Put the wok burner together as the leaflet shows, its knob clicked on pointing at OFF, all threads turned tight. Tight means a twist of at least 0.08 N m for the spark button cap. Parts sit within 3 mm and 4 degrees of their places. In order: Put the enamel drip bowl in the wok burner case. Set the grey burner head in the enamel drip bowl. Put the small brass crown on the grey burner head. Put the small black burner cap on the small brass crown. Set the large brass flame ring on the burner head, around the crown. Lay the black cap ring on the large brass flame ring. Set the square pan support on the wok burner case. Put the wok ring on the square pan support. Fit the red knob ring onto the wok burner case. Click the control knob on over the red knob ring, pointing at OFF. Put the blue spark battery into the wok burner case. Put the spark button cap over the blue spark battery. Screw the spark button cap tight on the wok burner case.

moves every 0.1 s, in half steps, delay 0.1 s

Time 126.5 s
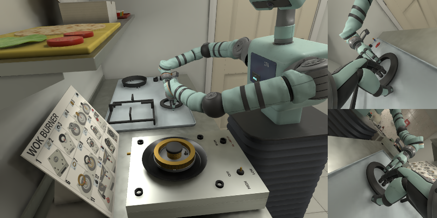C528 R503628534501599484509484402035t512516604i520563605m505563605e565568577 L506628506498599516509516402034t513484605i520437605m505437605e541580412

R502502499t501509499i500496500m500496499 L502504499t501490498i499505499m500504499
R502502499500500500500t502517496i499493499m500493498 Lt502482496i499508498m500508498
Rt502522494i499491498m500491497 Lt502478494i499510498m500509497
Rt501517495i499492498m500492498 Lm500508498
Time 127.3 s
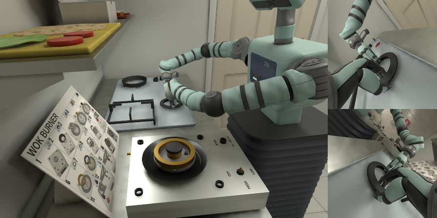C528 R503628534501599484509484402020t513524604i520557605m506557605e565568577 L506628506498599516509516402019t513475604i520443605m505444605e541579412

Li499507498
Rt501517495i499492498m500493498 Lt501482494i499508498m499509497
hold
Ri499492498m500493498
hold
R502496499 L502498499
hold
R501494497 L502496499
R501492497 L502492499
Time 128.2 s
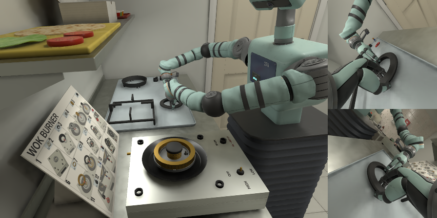C528 R503628534501599484509484402016t513527604i520555605m505555604e565568577 L505628506498599515509515402016t513474604i519446605m505446605e541579412

R503486498 L503486498
R505476497 L503478498
R504466491 L505466493
R503454482 L504454484
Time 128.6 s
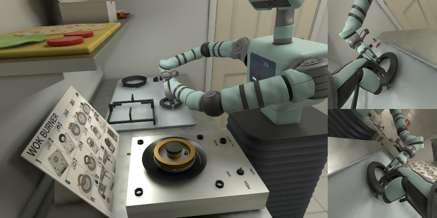C528 R503625534501599484509484402016t513526604i519555605m505555604e566565578 L505626505498599515509515402016t513474604i519446605m505446605e539577410

R502450460 L502448460
R501452426 L502450427
R501456398 L502456400e486482400
R500460380 L502462381e495484387
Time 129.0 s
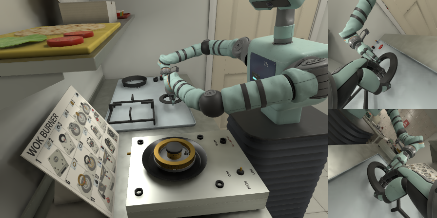C528 R503616523501599485509485402016t513526604i519555605m505555604e563563576 L505616494498599516509516402016t513474604i519446605m505446605e536573394

R501464374 L501466374e505488386
R502466376 L502466376e516488391
R502466376 L502466376e523486396
R502464376 L502464376
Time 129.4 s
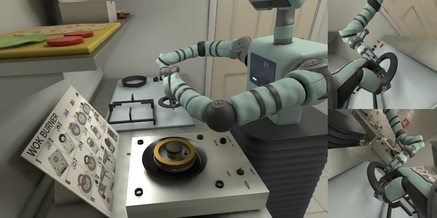C528 R502609495502599485509485402016t513526604i519554605m505555604e551565569 L505609467498599516510516402016t513474604i519446605m505446605e539570368

R501464374 L501466374
R501466374e435498431 L501466374
R502466376 L501466374
R502464376 L502466376
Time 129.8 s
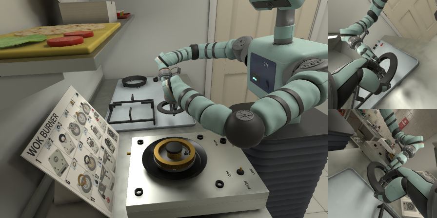C528 R502602468502599485510485402016t513526604i519554605m505554604e537564554 L505602439498599516510516402016t513474604i519446605m505446605e549566348

R500466377 L502466376
R500466377 L500464377
R500466377 L500466377
R500464377 L500466377
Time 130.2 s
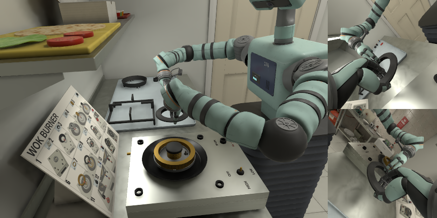C528 R501595440502599485510485402016t513526604i519554605m505554604e526562532 L504595412498599516509516402016t513474604i519446605m505446605e562562334

R501466379 L500466377
R501466379 L501464379
R500466384 L502466383
R500470396498502501500t502518493 L501470395e521474485
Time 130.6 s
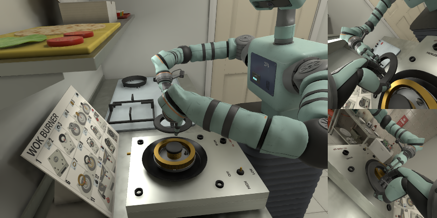C528 R501589413502599485510485402016t513526604i519554605m505554604e522557507 L504589384498599516509516402016t513475604i519446605m505446605e572556326

R501484414e509482407 L501482414
R499500434 L500498433
R498512457 L502510455
R500520479 L502520480
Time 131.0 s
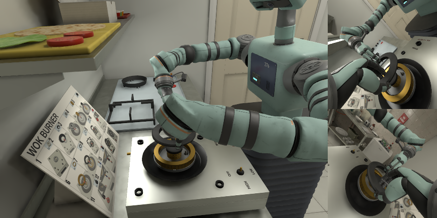C528 R501587394502599486509486401016t513526604i519554605m505554604e524555490 L504587366498599516509516402016t513475604i519446605m505446605e576554324

R500516496 L502516496
R501508502 L501506502
L502500503
hold
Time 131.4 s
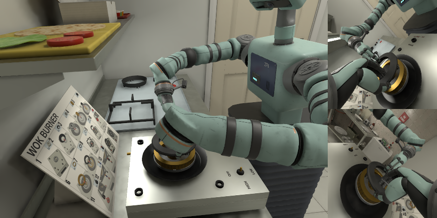C528 R501591392501599485509485402016t513526604i519554605m505554604e524556489 L504591364498599516509516402016t513475604i519446605m505446605e576556324

hold
hold
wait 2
R501510509496500500500 L504506507498500501500t502481493
R502524511 L505518509
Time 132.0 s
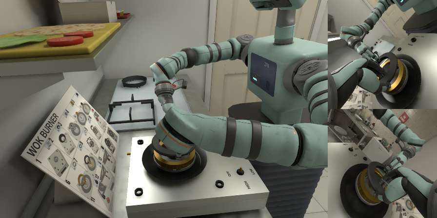C528 R501591392501599485509485402016t513526604i519554605m505554604e524558489 L504591364498599515509515402016t513475604i519446605m505446605e576556324

R501522509497500502500 L502518508498500501500
R500516504 L501512506
R502508503 L502506503
L504502502
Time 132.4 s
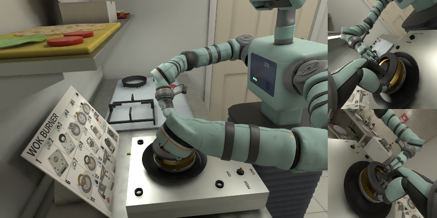C528 R501597393500599483509483402016t513526604i519554605m505554604e524561490 L504596364498599514509514401016t513475604i519446605m505446605e576558324

hold
L503494505
hold
R502496503
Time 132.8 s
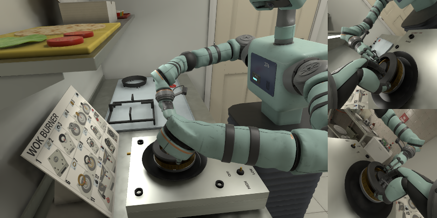C528 R501597393500599483509483402016t513526604i519554605m505554604e524561491 L504596364498599514509514401016t513474604i519446605m505446605e576558324

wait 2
L502496503
R502498503
L504498502
R504498502 L504500502
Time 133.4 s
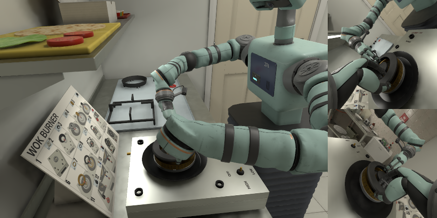C528 R501597393500599483509483402016t513526604i519554605m505555604e524561491 L504597364498599514509514401016t513474604i519446605m505446605e576558324

R504500502 L502500503
R502504503 L502502503
R502506503 L502506503
R504506502 L502506503
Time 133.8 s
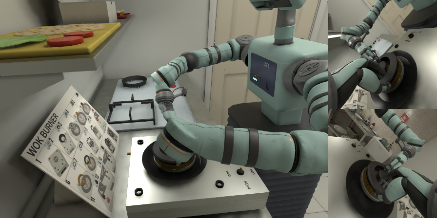C528 R501599393500599483509483402016t513526604i519554605m505555604e524562490 L504598364498599514509514401016t513474604i519446605m505446605e576559324

R503506501 L504504502
L504502502
R504498502
hold
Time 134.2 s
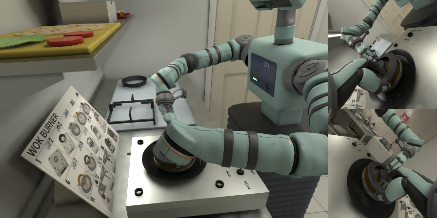C528 R501600393500598483509483402016t513526604i519554605m505555604e525563490 L504600364498599514509514401016t513474604i519446605m505446605e576560324

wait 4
Rt501511497i500495499m500495498 Lt500487496i500504499m500505498
Rt500503500i500499500m500499500 Lt500497500i500501500m500501500
R502496503t500499500i500501500m500501500 L502494503t500501500i500499500m500499500
Rt500499500i500501500m500502500 Lt500501500i500499500m500498500
Rt500498500i500502500m500503500 Lt500501500i500498500m500497500
Rt500498500i500502500m500503500 Lt500502500i500497500m500496500
Ri500502500m500504500 Lt500503500i500497500m500495500
Ri500501499 Li500499500m500495500
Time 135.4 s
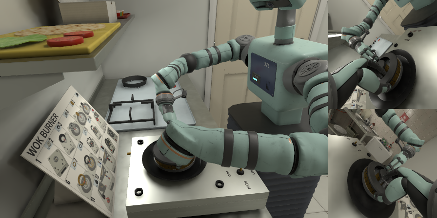C528 R501600393500598483509483402022t512523604i520558605m505555604e525563491 L504600364498599514509515401022t513478604i520442605m505445605e576560324

Rm500505501 Lm500494500
Rm500506501
Ri500500501 Lm500493501
Rm500507501
Lm500492501
Rm500507501 L502498503
R504496502m500508501 L504496502
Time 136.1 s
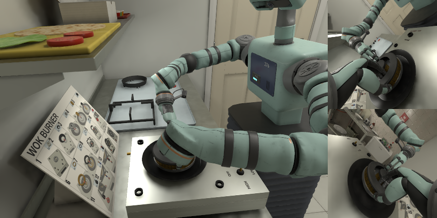C528 R501600393500598483509483402022t512522604i520558605m505556604e525563491 L504599364498599514509515402025t513479604i520442605m505443604e576560324

R502494503 L504494502m500492502
R504490502 L502490503
R504484502m500506501 L502484503
R502474503 L502476503
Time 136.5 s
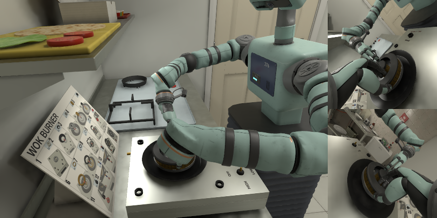C528 R501599393500598483509483402026t512522604i520558605m505563605e524562491 L504598364498599514509515402028t513480604i520442605m505436606e576559324

R501458506500502500500t500498500m500497500 L501460506i500499500m500502500
R495452519502506499500t500497500i500501500m500495500 L496452516499494498500t500501500m500505499
R481460550502520496500 L481458543497480499500
R467472582502532496500e486468580 L466472568496468498500t500501500
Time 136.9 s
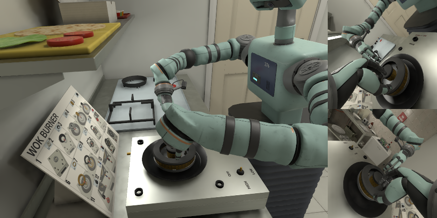C528 R499590398500599484502484401027t512520604i520559605m505560605e523557496 L502590368497599513516514402027t513480604i520441605m505439605e575555325

R455490602502540496500i500501500 L455490586497460495500m501501500
R451502611504544495500 L452502593498456497500e458498524
R451506611506546494500 L451506595498456497500e454494529
R451508611505544493500 L452506593500454496500
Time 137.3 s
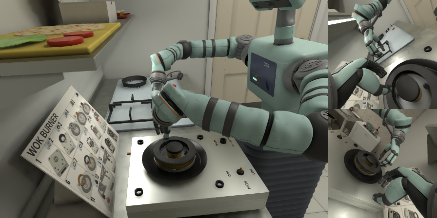C528 R488590422498599487469487406027t512520604i520560605m505559605e522551518 L491590387498599510546510412027t513480604i520441605m506440605e566554330

R451508611503544494500 L452508593500454496500
R451506611503546494500 L452508593500454496500
R451506611503546494500 L451508595501454497500
R451506611501544495500 L451506595501454497500
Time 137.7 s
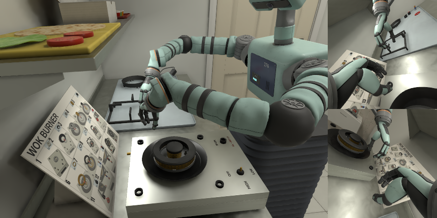C528 R476592446500599489438491422027t512520604i520560605m505559605e526548535 L480592407499600510574507433027t513481604i520441605m506440605e553552340

R451508611501544495500 L450506594500456496500
R451508611500546493500 L452508593500456496500
R450506610500546493500 L452508593501454497500
R450506610501546495500e517490529 L451508591502454496500
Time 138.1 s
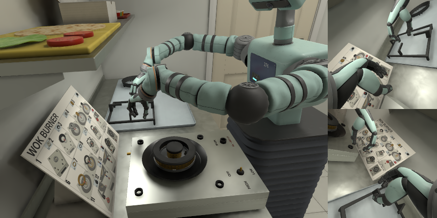C528 R465595471501599488415495448027t512520604i520560605m505559605e531547546 L469594428500600510592503462027t513481604i520441605m506440605e540549360

R450506610500546496500e513492522 L451508591503454498500
R453506606499544494500e514498520 L453508587502454499500
R459506596499538494500 L458508580502460499500
R466504580498532497500 L465506567503466498500
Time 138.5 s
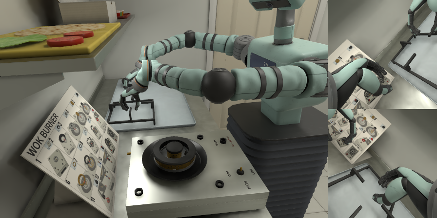C528 R454597495502599487402499479027t512520604i520560605m505559605e534546551 L458596447500599512600501493027t513481604i520441605m506440605e533549386

R476502558499526498500 L476504546502474499500
R485498534502516499500 L487502529501484502500
R495496512503508501500 L495498512501492502500
R502496499501502502500
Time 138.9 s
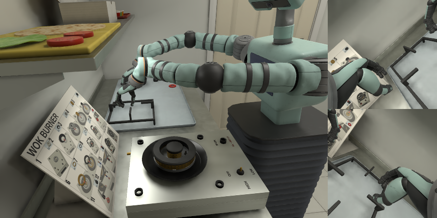C528 R449598504501599486400500492027t512520604i520560605m505559605e535546552 L453597455499599513600500507027t513481604i520441605m506440605e533550400

hold
hold
hold
hold
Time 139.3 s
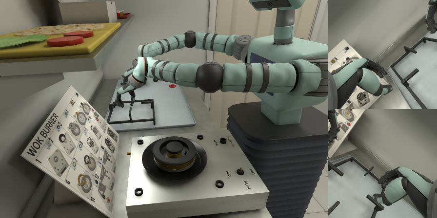C528 R449598504501599486400500492027t512520604i520560605m505559605e535546552 L453597455499599513600500507027t513481604i520441605m506440605e533550400

B500494500
R503496498 B500483499
B500474499
L503498512 B500475499
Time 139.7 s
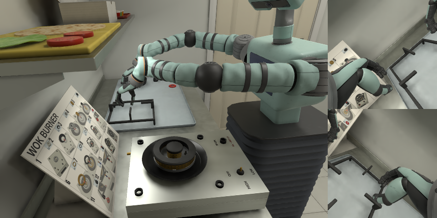C528 R449597509501599487400500492027t512520604i520560605m505559605e535546559 L453597461499599514600500507027t513481604i520441605m506440605e532550407

B500486499
hold
hold
hold
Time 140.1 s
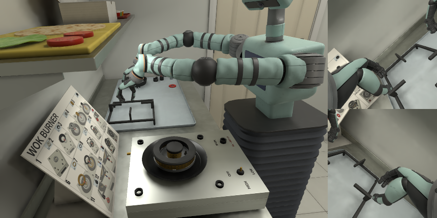C528 R449598515501599486400500493027t512520604i520560605m505559605e534546562 L452597466499599513600500507027t513481604i520441605m506440605e532550410

hold
hold
hold
hold
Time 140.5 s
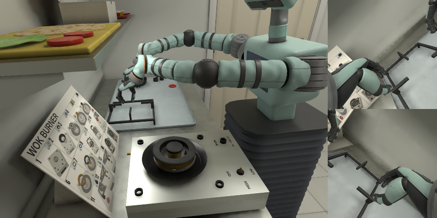C528 R449598515501599486400500493027t512520604i520560605m505559605e535546563 L452597466499599513600500507027t513481604i520441605m506440605e532550411

hold
hold
R505506497i500499500 L507508496
R505522501t501504499i500497499m500498499 L507522500t500494499i500503499m500503499
